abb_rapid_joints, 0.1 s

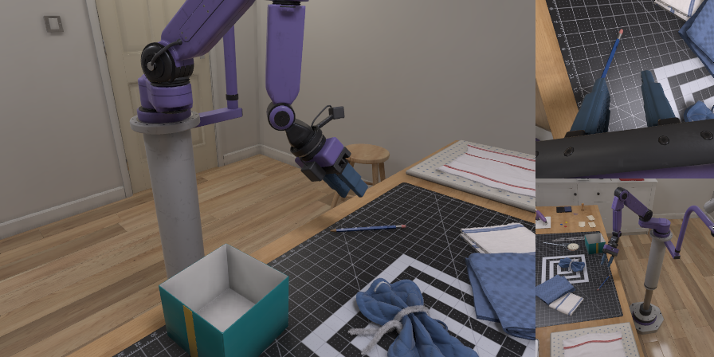R joints 18 -42 45 138 154 45 -38, 433 173 118, 42 54 -74, 90 -15 40, 38. Camera 789 -384 434, -67 61 -41, 68 73 -1
MoveAbsJ [17.8,-42.4,45.1,138.0,153.8,45.4,-38.4], vmax, fine, tool0;
g_MoveTo 38.0;

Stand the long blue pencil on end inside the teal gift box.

MoveAbsJ [16.8,-42.0,48.8,138.5,156.0,49.2,-31.9], vmax, fine, tool0;
